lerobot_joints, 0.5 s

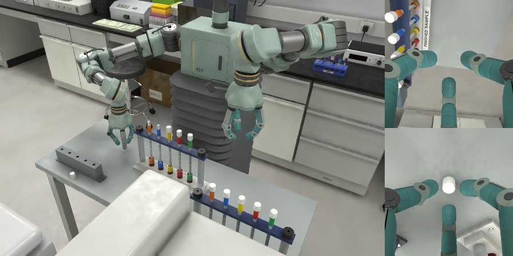R joints 73 46 -83 117 -139 110 105, 432 -205 40, 1 0 -100, -34 94 0, 28, tips 0 -22 147, 19 11 146, -19 11 146. L joints 132 42 -122 81 -98 115 -148, 519 315 340, 0 0 -100, -78 -62 0, 32, tips 0 24 147, 21 -12 147, -21 -12 147. Torso joints 336. Base. Camera 1181 557 831, -71 -42 -57, -51 86 1
{"right_j1.pos": 72.8, "right_j2.pos": 45.8, "right_j3.pos": -82.9, "right_j4.pos": 117.0, "right_j5.pos": -139.1, "right_j6.pos": 110.0, "right_j7.pos": 105.0, "right_grip.pos": 20, "right_thumb_x.pos": 0.0, "right_thumb_y.pos": -22.2, "right_thumb_z.pos": 146.8, "right_index_x.pos": 19.1, "right_index_y.pos": 11.3, "right_index_z.pos": 146.1, "right_middle_x.pos": -18.8, "right_middle_y.pos": 11.1, "right_middle_z.pos": 146.1, "left_j1.pos": 132.4, "left_j2.pos": 41.6, "left_j3.pos": -121.7, "left_j4.pos": 81.4, "left_j5.pos": -98.0, "left_j6.pos": 114.7, "left_j7.pos": -147.6, "left_grip.pos": 22, "left_thumb_x.pos": 0.0, "left_thumb_y.pos": 23.8, "left_thumb_z.pos": 146.6, "left_index_x.pos": 20.8, "left_index_y.pos": -12.0, "left_index_z.pos": 146.7, "left_middle_x.pos": -20.7, "left_middle_y.pos": -11.9, "left_middle_z.pos": 146.8, "t1.pos": 336.0, "forward.pos": 0.0, "left.pos": 0.0, "turn_left.pos": 0.0}

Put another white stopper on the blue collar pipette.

{"right_j1.pos": 70.2, "right_j2.pos": 45.3, "right_j3.pos": -83.5, "right_j4.pos": 115.6, "right_j5.pos": -140.7, "right_j6.pos": 107.7, "right_j7.pos": 105.4, "right_grip.pos": 20, "right_thumb_x.pos": 0.0, "right_thumb_y.pos": -22.3, "right_thumb_z.pos": 146.8, "right_index_x.pos": 19.2, "right_index_y.pos": 11.5, "right_index_z.pos": 146.1, "right_middle_x.pos": -18.8, "right_middle_y.pos": 11.3, "right_middle_z.pos": 146.2, "left_j1.pos": 132.4, "left_j2.pos": 41.6, "left_j3.pos": -121.7, "left_j4.pos": 81.4, "left_j5.pos": -98.0, "left_j6.pos": 114.7, "left_j7.pos": -147.6, "left_grip.pos": 22, "left_thumb_x.pos": 0.0, "left_thumb_y.pos": 23.9, "left_thumb_z.pos": 146.6, "left_index_x.pos": 20.3, "left_index_y.pos": -11.7, "left_index_z.pos": 146.7, "left_middle_x.pos": -21.1, "left_middle_y.pos": -11.4, "left_middle_z.pos": 146.8, "t1.pos": 336.0, "forward.pos": 0.0, "left.pos": 0.0, "turn_left.pos": 0.0}
